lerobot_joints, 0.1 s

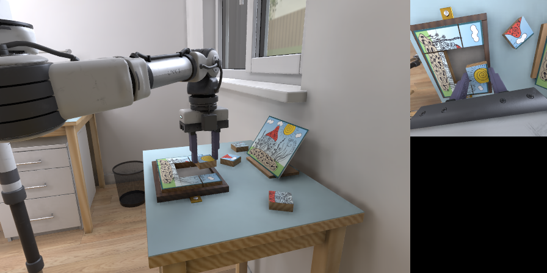R joints 73 86 -85 117 89 -96 -51, 664 -116 798, 1 0 -100, 100 6 1, 44. Torso joints 524. Base. Camera 504 -657 1013, 27 92 -28, 96 -29 -2
{"j1.pos": 73.3, "j2.pos": 86.4, "j3.pos": -85.2, "j4.pos": 116.6, "j5.pos": 88.6, "j6.pos": -95.6, "j7.pos": -50.6, "grip.pos": 40, "t1.pos": 524.1, "forward.pos": 0.0, "left.pos": 0.0, "turn_left.pos": 0.0}

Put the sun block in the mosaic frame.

{"j1.pos": 74.8, "j2.pos": 85.8, "j3.pos": -85.7, "j4.pos": 117.0, "j5.pos": 88.2, "j6.pos": -95.7, "j7.pos": -46.6, "grip.pos": 33, "t1.pos": 526.3, "forward.pos": 0.0, "left.pos": 0.0, "turn_left.pos": 0.0}
